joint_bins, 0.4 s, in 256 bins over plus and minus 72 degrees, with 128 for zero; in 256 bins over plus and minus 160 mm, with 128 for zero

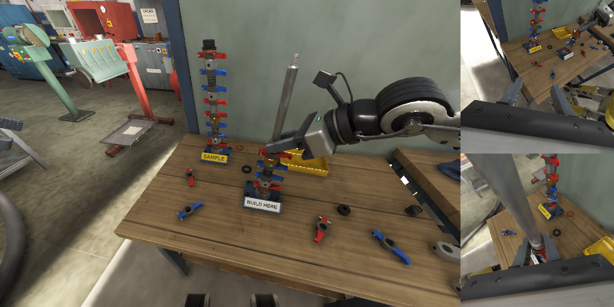R joints 100 68 -92 133 -94 43 14, 411 -106 222, 44 63 -64, 82 -57 0, 25. L joints 58 115 -46 112 149 -68 122, 337 372 304, 44 -63 -64, -82 -57 0, 56. Torso joints 306. Base. Head 0 42. Camera 124 0 447, 75 0 -66, 0 -100 0

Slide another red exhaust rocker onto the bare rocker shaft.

128 128 128 128 128 128 128 100 128 128 128 128 128 128 128 130 128 128 128 128 128 128
